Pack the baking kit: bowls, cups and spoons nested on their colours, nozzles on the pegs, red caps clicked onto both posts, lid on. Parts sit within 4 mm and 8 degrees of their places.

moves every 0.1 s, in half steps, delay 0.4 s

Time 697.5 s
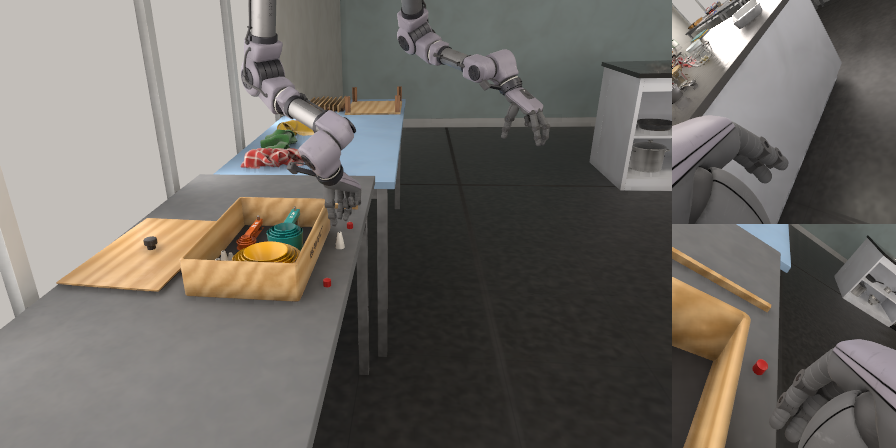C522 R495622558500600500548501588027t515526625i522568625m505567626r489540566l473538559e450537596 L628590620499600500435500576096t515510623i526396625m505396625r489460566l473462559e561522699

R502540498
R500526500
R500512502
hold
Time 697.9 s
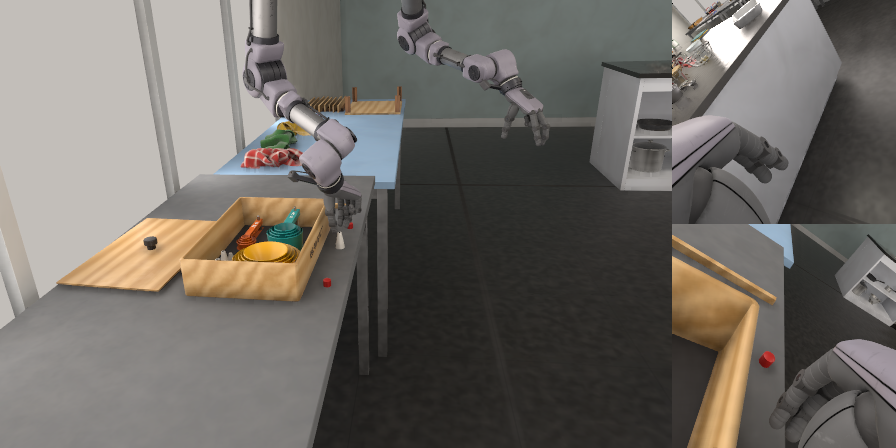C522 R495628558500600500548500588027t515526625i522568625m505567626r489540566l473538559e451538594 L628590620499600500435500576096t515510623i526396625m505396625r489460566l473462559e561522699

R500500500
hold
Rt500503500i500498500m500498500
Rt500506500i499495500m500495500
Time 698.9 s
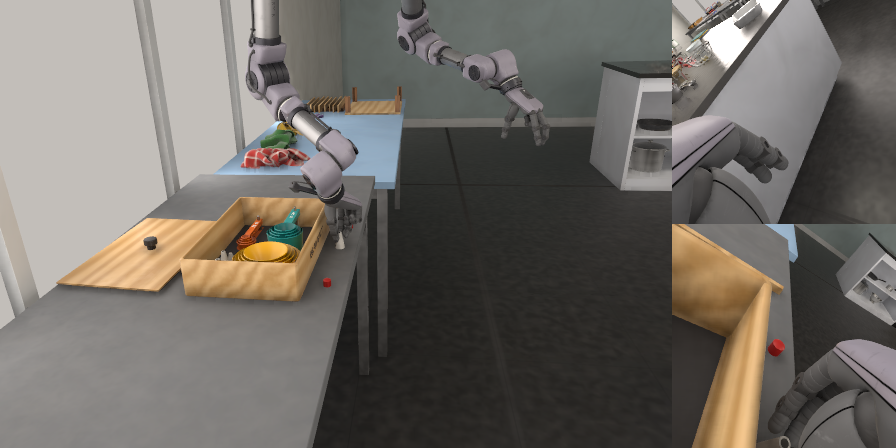C522 R495633558500600499548501588017t515531625i522563626m505563626r489540566l473538559e453539591 L628590620499600500435500576096t515510623i526396625m505396625r489460566l473462559e561522699

Rt501505499i500497499m500498499r500500499
Rt501508497i500496498m500498498r500500497l500500498
R500498500m500500498
R500484500t500506498i500497499r500500497l500500497
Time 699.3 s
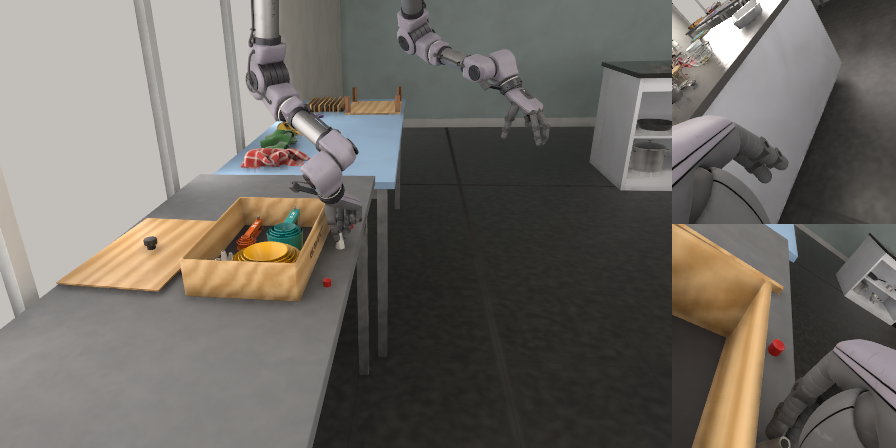C522 R495633558500600499548501588008t514534625i521558626m505557626r489540566l473538559e453539591 L628590620499600500435500576096t515510623i526396625m505396625r489460566l473462559e561522699

R500464500r500500497
R498434500m500498499r500501498l500501498
R496410498r500501498
R478404495t501505499m500497499l500501499
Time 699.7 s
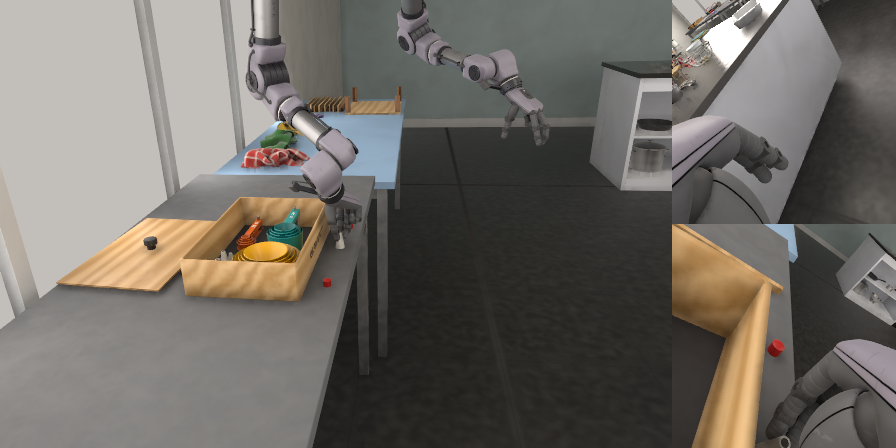C522 R495632558500600500548501588007t515535624i521558626m505557625r489540564l473538558e453539591 L628590620499600500435500576096t515510623i526396625m505396625r489460566l473462559e561522699

R459408490502498500500t501506499i500496499l500500499
R431432484r500500499l500500498
R409462479502496500500
R395482474
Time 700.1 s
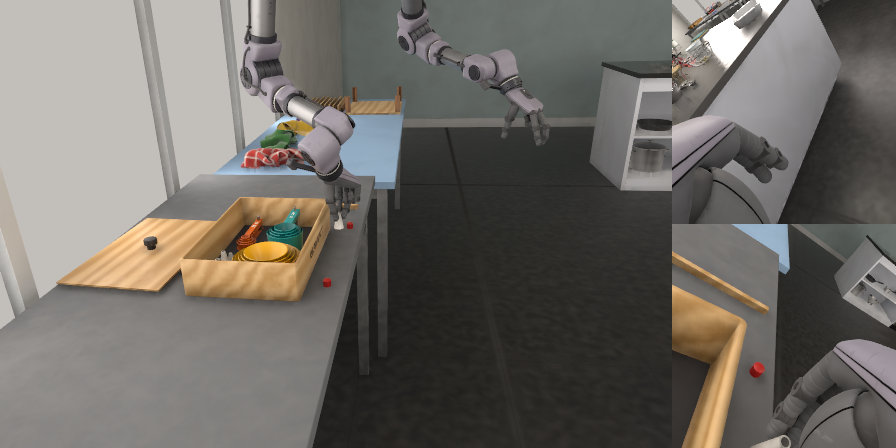C522 R494617558500600499548501588008t514535624i521558626m505557625r488541561l473538555e449537596 L628590620499600500435500576096t515510623i526396625m505396625r489460566l473462559e561522699

R393494472500496500500
R393500474500496500500
R395500476500496498500
R395500474500496498500
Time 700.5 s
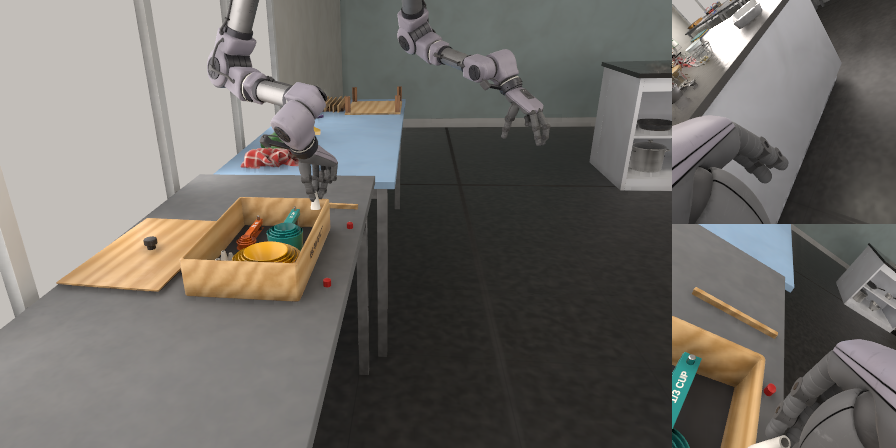C522 R478604554500600500546500589007t514535625i521558626m505557625r488541560l473539554e429532594 L628590620499600500435500576096t515510623i526396625m505396625r489460566l473462559e561522699

R395502474500496500500
R397514474500496500500
R405528477500496500500
R423554480
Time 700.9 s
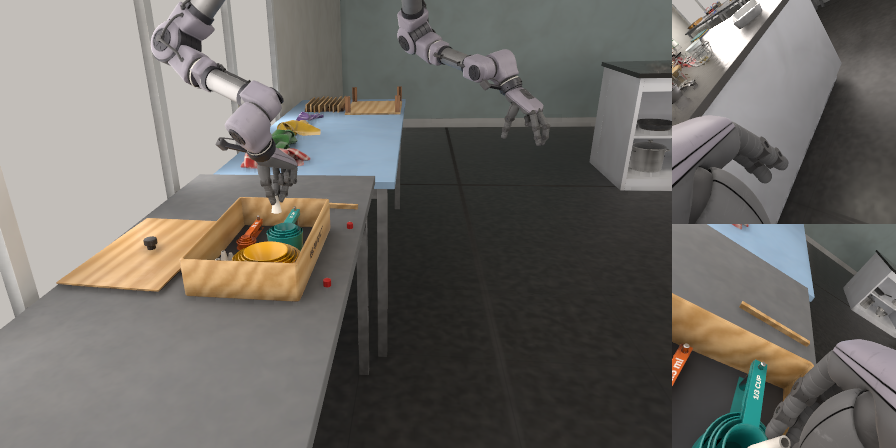C522 R454603548500600500544500590007t514535625i521558626m505557625r488541560l473539553e402517578 L628590620499600500435500576096t515510623i526396625m505396625r489460566l473462559e561522699

R445574487500498500500
R476566497
R492548500
R500522500
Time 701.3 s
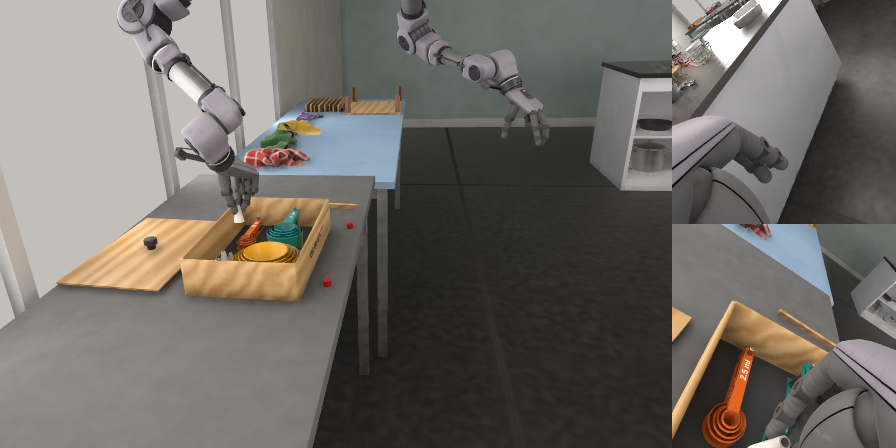C522 R432608543500600500541500591007t514535625i521558626m505557625r488541560l473539553e391502564 L628590620499600500435500576096t515510623i526396625m505396625r489460566l473462559e561522699

hold
R500500500
hold
R502502500
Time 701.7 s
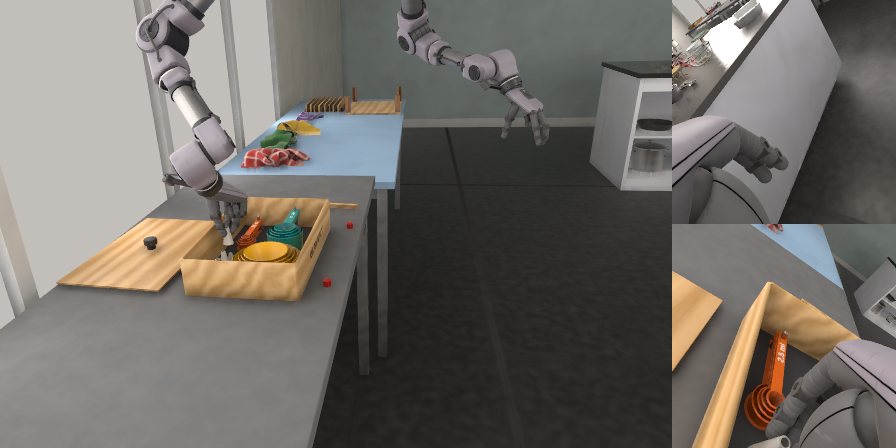C522 R427621542501600500541500591007t514535625i521558626m505557625r488541560l473539553e398512567 L628590620500600500435500576096t515510623i526396625m505396625r489460566l473462559e561522699

R500512498502500498500
R500522496506500496500
R502530496
R500534498
R500532502
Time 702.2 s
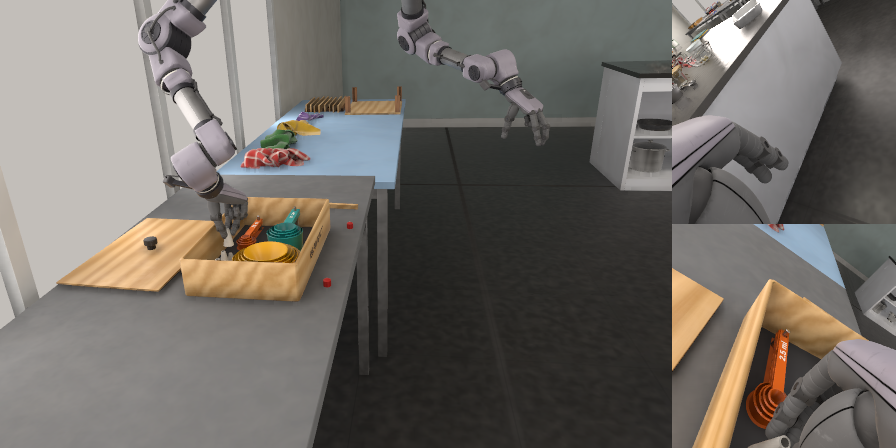C522 R427622542501600501541499591007t514535625i521558626m505557625r488541560l473539553e400514567 L628590620499600500435500576096t515510623i526396625m505396625r489460566l473462559e561522699

R500524500
R500512500t502506498i500495498m500498499r500501499
R500504500
hold
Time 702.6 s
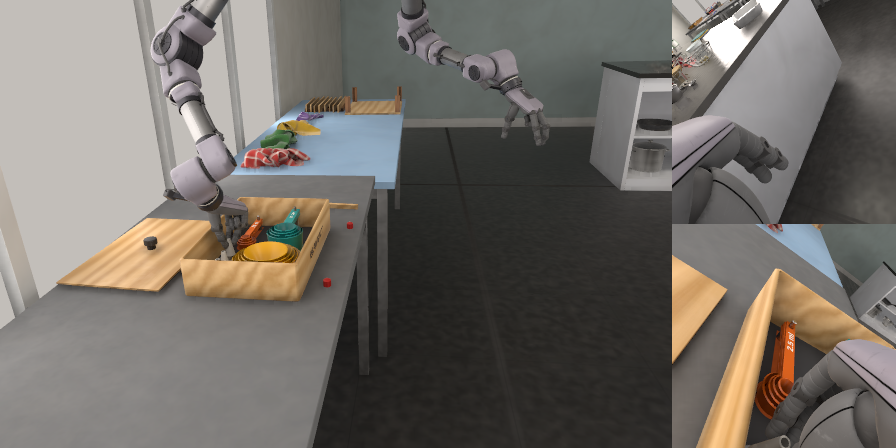C522 R427628541502600503541497591007t514535625i521558626m505557625r488541560l473539553e406519566 L628590620500600500435500576096t515510623i526396625m505396625r489460566l473462559e561522699

hold
Rt501505499i500496499m500499500
R500502500t500502500i500499500
Rt500499500i500501500m500501500
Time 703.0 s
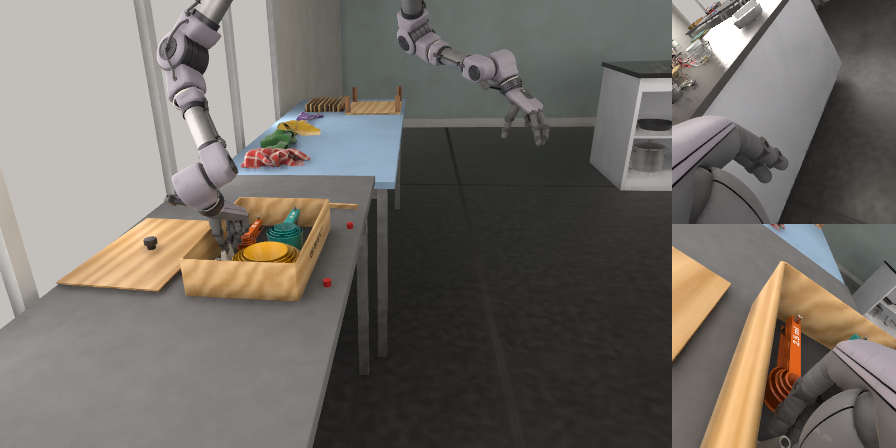C522 R427631541502600503541497591007t515535625i521558626m505556625r488542559l473539553e409522566 L628590620499600500435500576096t515510623i526396625m505396625r489460566l473462559e561522699

R502502500
R500500500t500499500i500501500m500501500
R500496500t500499500i500501500m500502500
R500482500t500497500i500503500m500504500
R504466498t500494500i501506500m500508500r500499502l500500502
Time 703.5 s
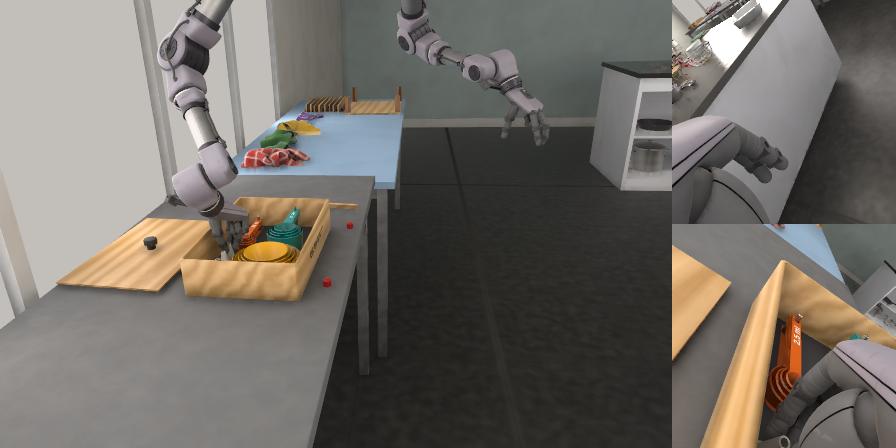C522 R427631541502600502541497591008t515534625i521559626m505557625r488542559l473539553e409522566 L628590620499600500435500576096t515510623i526396625m505396625r489460566l473462559e561522699

R517444489t500491500i501509500m500510500r500499504l500499504
R533426480m500508500r500499505l500499505
R556430469500502500500r500499505
R574446462500504500500l500500502
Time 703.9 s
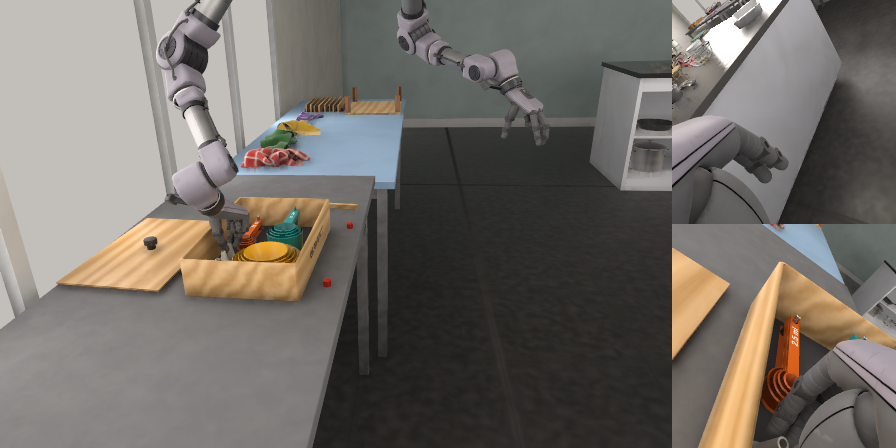C522 R427629541502600502541497591012t515533625i522561626m505559625r488542559l473539553e407521567 L628590620499600500435500576096t515510623i526396625m505396625r489460566l473462559e561522699

R587464455500504500500l500500501
R589478451500504500500r500500501
R593490449498504500500
R595496449498504500500
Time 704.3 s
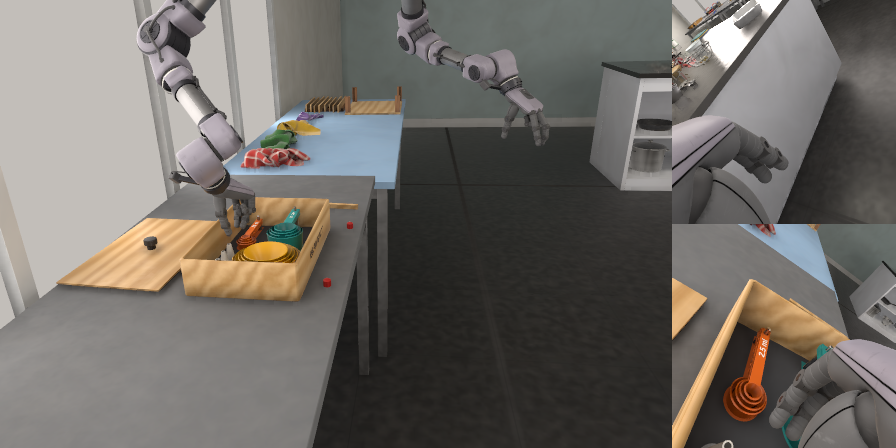C522 R434615537501600502541498591029t515524625i522569626m505569625r489541564l473538558e400513564 L628590620499600500435500576096t515510623i526396625m505396625r489460566l473462559e561522699

R593504453500504500500
R591510451498504502500
R591520451498504502500
R587534453
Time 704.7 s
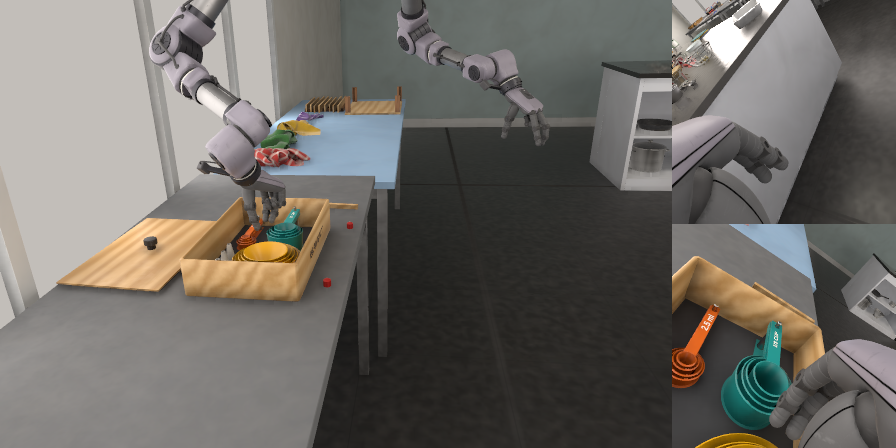C522 R454609526501600501544498590030t515524625i522570626m505569625r489540566l473538559e409521560 L628590620500600500435500576096t515510623i526396625m505396625r489460566l473462559e561522699

R572552460498502500500
R556564471498504500500
R531558486
R510540495498500502500
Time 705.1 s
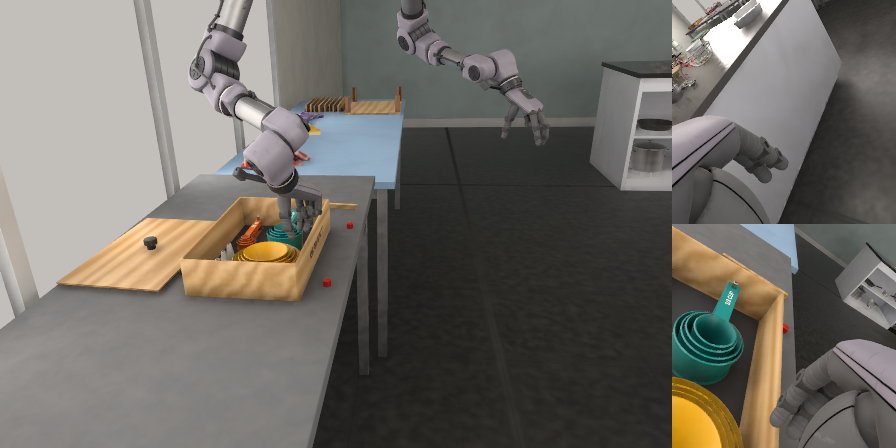C522 R477613514500600501547499588030t515524625i522570626m505569625r489540566l473538559e437535554 L628590620500600500435500576096t515510623i526396625m505396625r489460566l473462559e561522699

R500522500
hold
hold
hold
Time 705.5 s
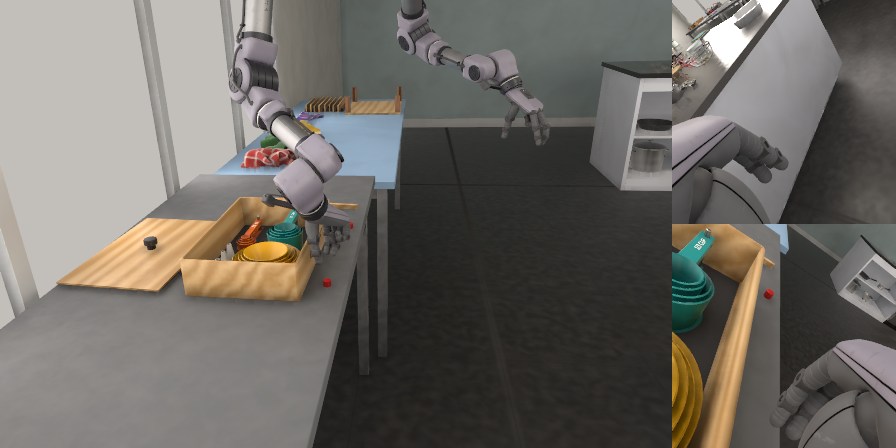C522 R487624509501600501549499587030t515524625i522570626m505569625r489540566l473538559e452537549 L628590620500600500435500576096t515510623i526396625m505396625r489460566l473462559e561522699

R500510498
R500524498
R504538496
R502548498
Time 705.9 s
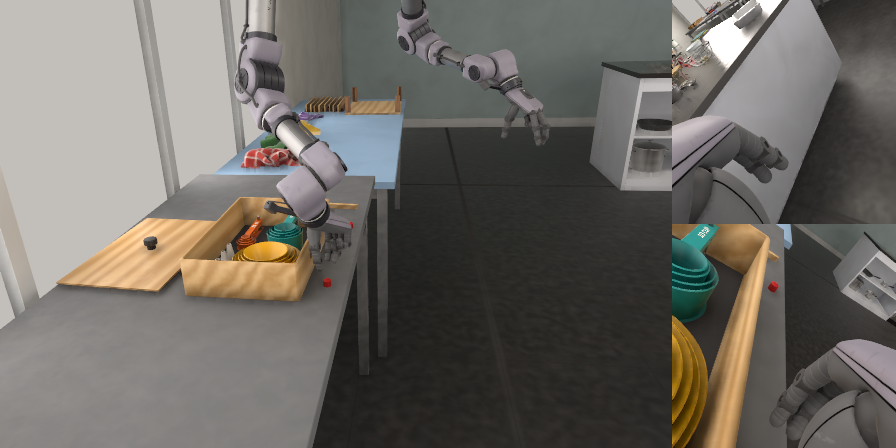C522 R487627509500600500548500588030t515524625i522570626m505569625r489540566l473538559e454537549 L628590620499600500435500576096t515510623i526396625m505396625r489460566l473462559e561522699

R502542498
R500528500
R500512500
hold
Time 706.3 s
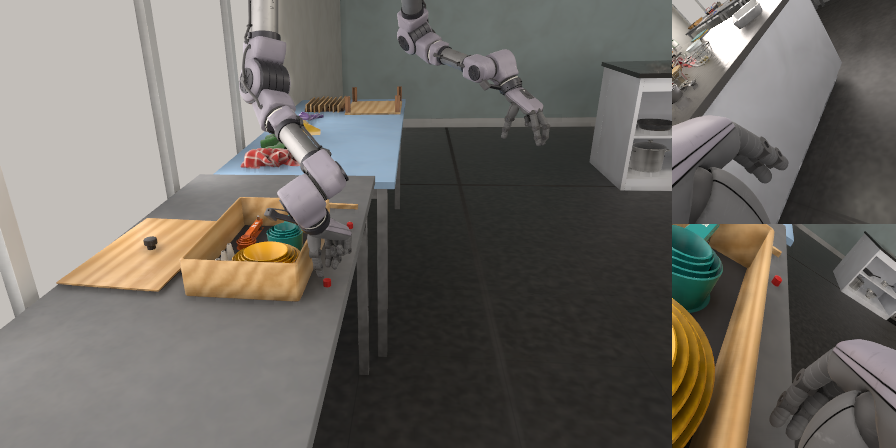C522 R487632508500600500548500588030t515524625i522570626m505569625r489540566l473538559e458536546 L628590620500600500435500576096t515510623i526396625m505396625r489460566l473462559e561522699

hold
Rt500503500i500497500m500498500
Rt500507500i499493500m500495500
hold
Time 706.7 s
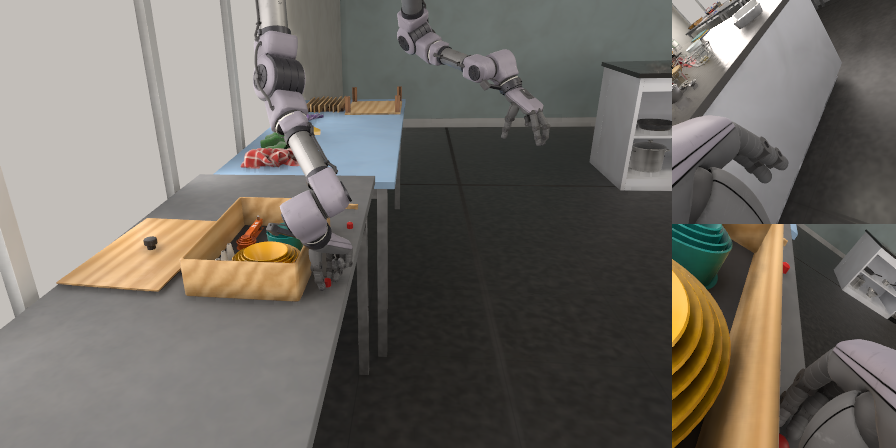C522 R488639508500600500548500588030t515524625i522570626m505569625r489540566l473538559e466534540 L628590620499600500435500576096t515510623i526396625m505396625r489460566l473462559e561522699

Rt500506500i499493500m500495500
Rt500505500i499493500m500495500
Rt500505500i499493500m500495500
Rt500501499i500498499m500495500
Rm500495500
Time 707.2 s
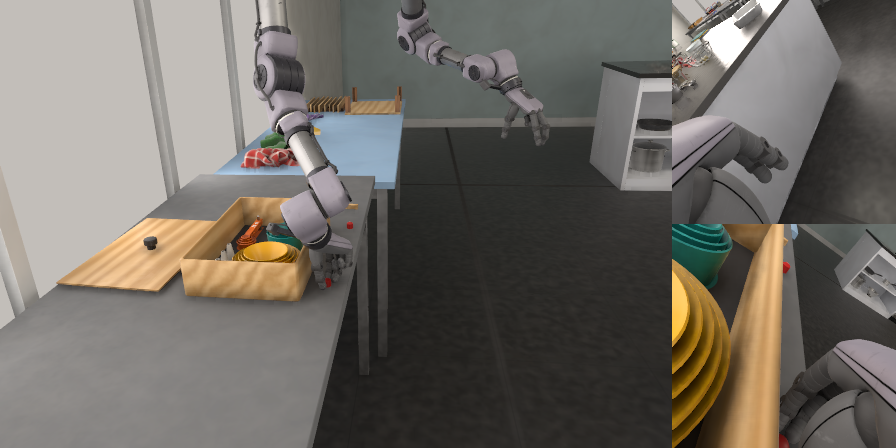C522 R487638508500600500548500588021t515529625i522564626m505565625r489540566l473538559e466534540 L628590620499600500435500576096t515510623i526396625m505396625r489460566l473462559e561522699

Rm500495500
Ri500498500m500499500
Rt501507499i500496499m500499499r500500499
Rt501508499r500500497l500500498
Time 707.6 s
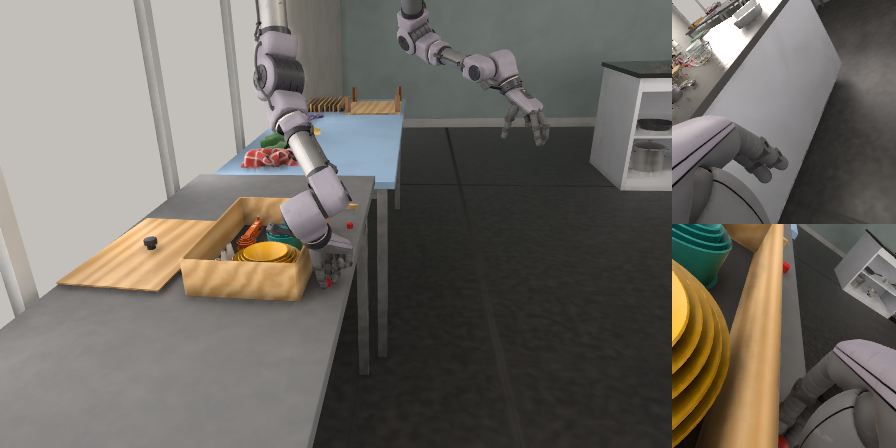C522 R488638508500600500548500588013t514532625i522560627m505560625r489540566l473538559e466534540 L628590620499600500435500576096t515510623i526396625m505396625r489460566l473462559e561522699

R500498500t501507499
R500484500i500496499m500498499r500500497l500500497
R498466500r500500497
R494440500500504500500t501507498m500497498l500500498
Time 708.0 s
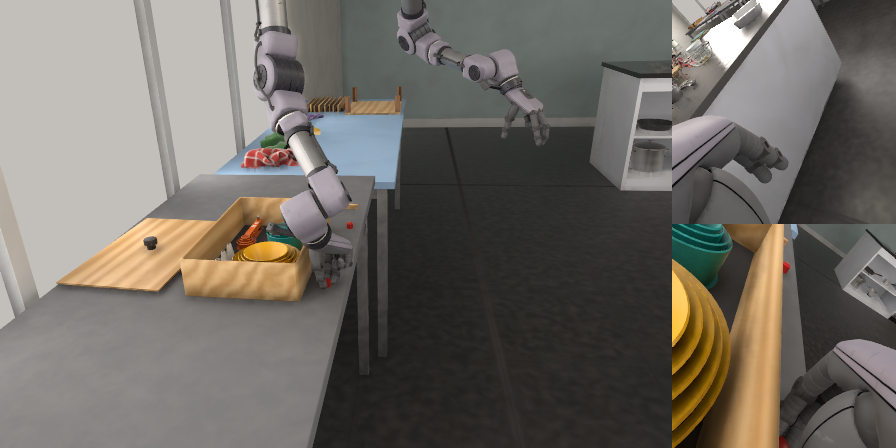C522 R487638508500600500548500588013t514531624i522559626m505558626r489540566l473538559e466534540 L628590620499600500435500576096t515510623i526396625m505396625r489460566l473462559e561522699

R492416498500510498500t501508498i500494498r500500497l500500498
R480406497500518500500m500496498l500500498
R472408496502526500500m500497499r500501498l500501498
R466432496502532498500r500501498l500501498
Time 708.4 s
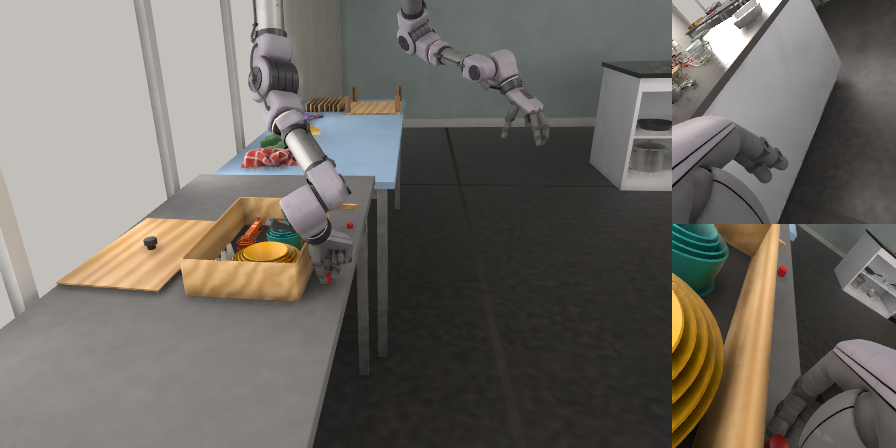C522 R487635508500600500548500588012t514532625i522560626m505558625r489540562l473538556e461535544 L628590620499600500435500576096t515510623i526396625m505396625r489460566l473462559e561522699

R464454494502536498500
R464474494502538498500
R466488492500536498500r500501499l500501499
R472496494500526500500
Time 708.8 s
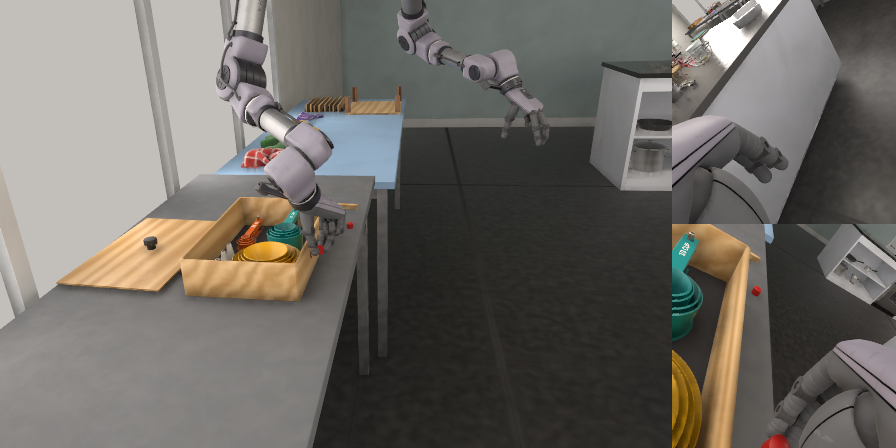C522 R484615508499600499559501581011t514532625i522559626m505557625r488541559l473538554e440535552 L628590620499600500435500576096t515510623i526396625m505396625r489460566l473462559e561522699

R482500497500518500500
R492500500
hold
hold
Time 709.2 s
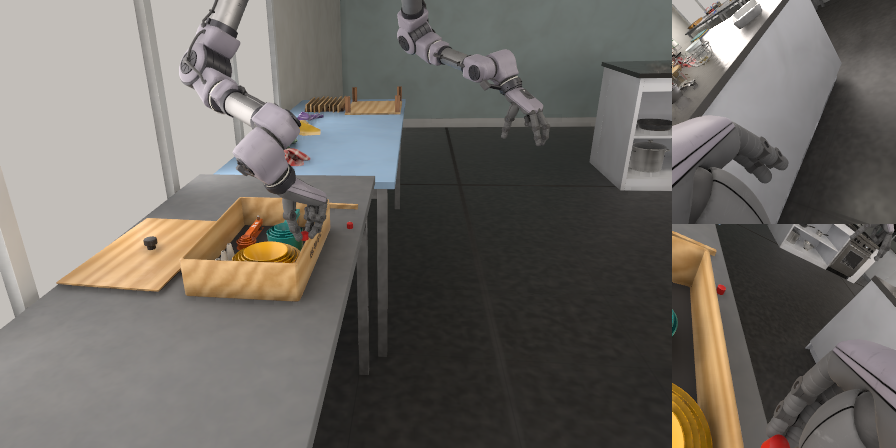C522 R476609506500600500579500562011t514532625i522559626m505557625r488542557l473539552e423528552 L628590620499600500435500576096t515510623i526396625m505396625r489460566l473462559e561522699

hold
hold
B496502500
B487507500
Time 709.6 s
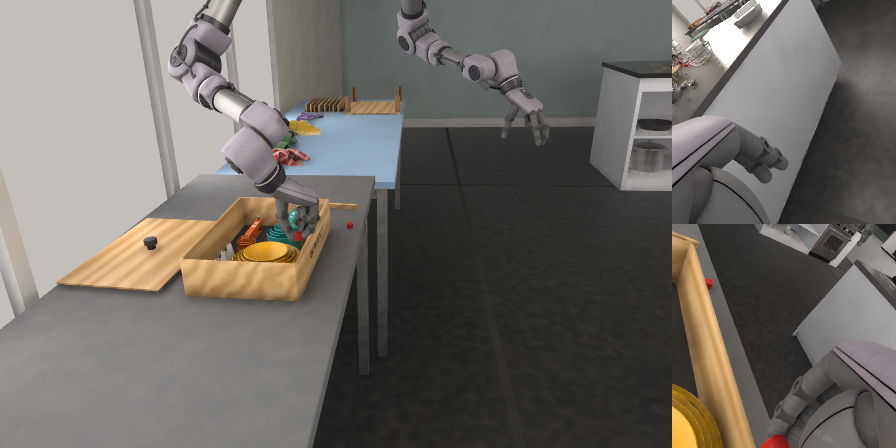C522 R473608506500600500583500555011t514532625i522559626m505557625r488542557l472539552e419526553 L628590620499600500435500576096t515510623i526396625m505396625r489460566l473462559e561522699

B477512500
B468516501
B461519501
Rt500509497 B454523501
R500502502 B448526501
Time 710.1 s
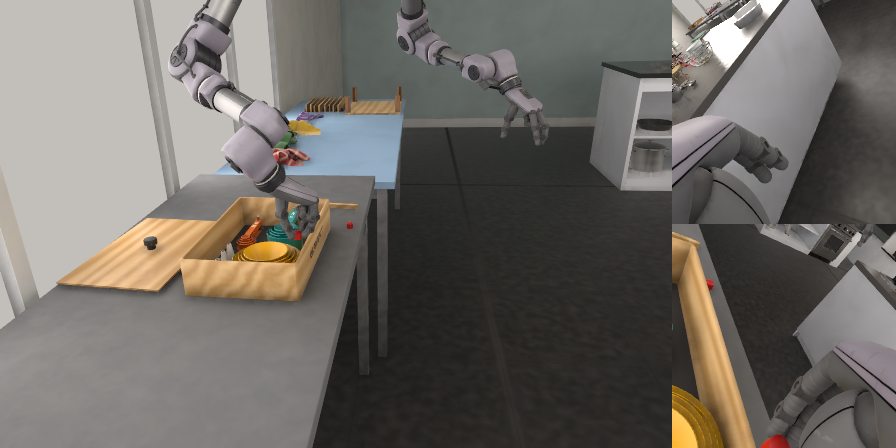C522 R473608508500600500583500555011t514532625i522559626m505557625r488542557l472539552e418526555 L628590622499600500435500576096t515510623i526396625m505396625r489460566l473462559e560522701

B443529501
B441530502
B442529502
B442529501
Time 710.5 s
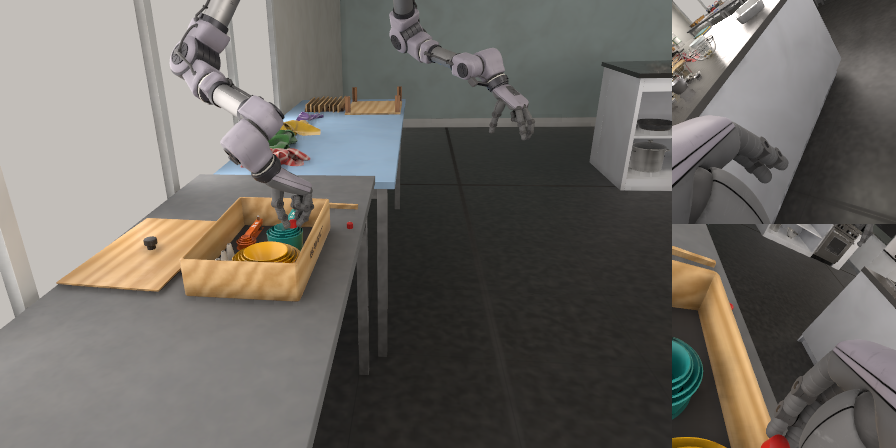C522 R469608526500600500583500556011t514532625i522559626m505557625r488542557l472539552e414526573 L623590641499600500435500576096t515510623i526396625m505396625r489460566l473462559e556522719

B444528501
B448526501
B454523501
B461519501
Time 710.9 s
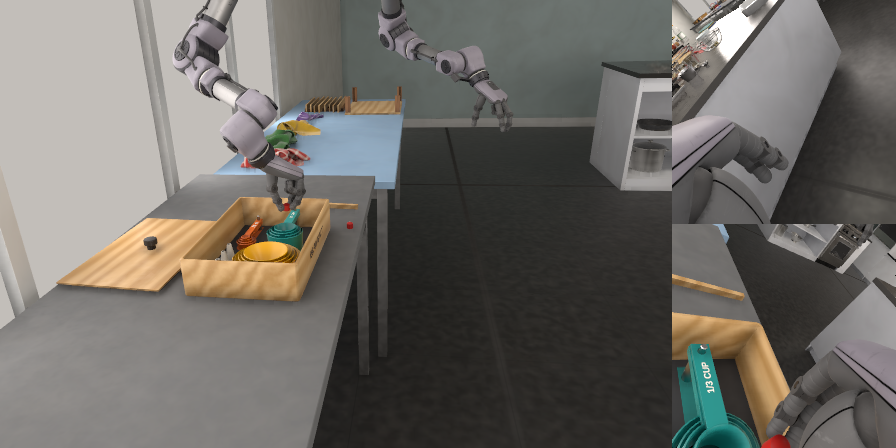C522 R462609554500600500583500556011t513532624i521559625m505558625r488542557l472539552e407526600 L616590669499600500434500575096t515510623i526396625m505396625r489460566l473462559e549522747

Rt502508498 B468516501
B476512501
B486507500
hold
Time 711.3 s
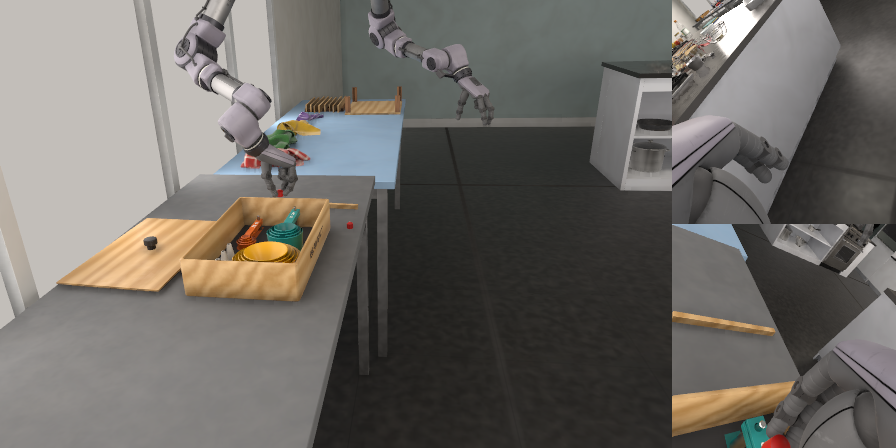C522 R456609579500600500583500556011t513532624i521559625m505558625r488542557l472539552e401526625 L610590696499600500434500575096t515510623i526396625m505396625r489460566l473462559e542522773

hold
hold
hold
hold
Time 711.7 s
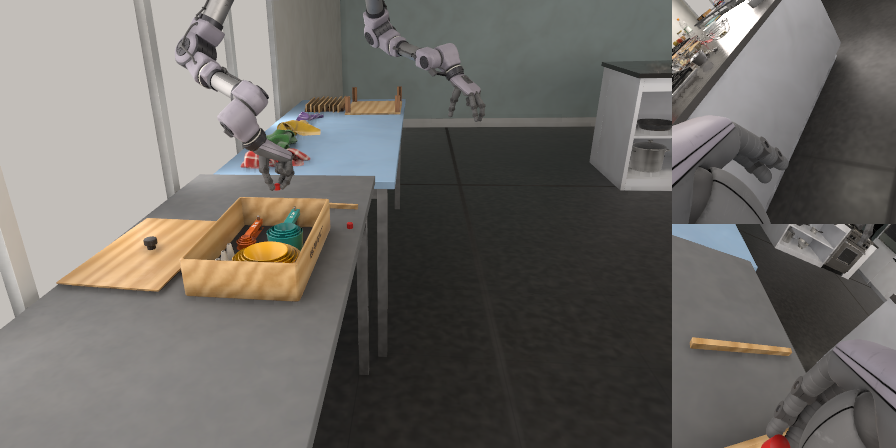C522 R453609591500600500583500556011t514532624i521559626m505558625r488542557l472539552e398526637 L606590708499600500434500575096t515510623i526396625m505396625r489460566l473462559e538522785

hold
R496502500500504500500
R490504497500510500500
R480510495500518500500
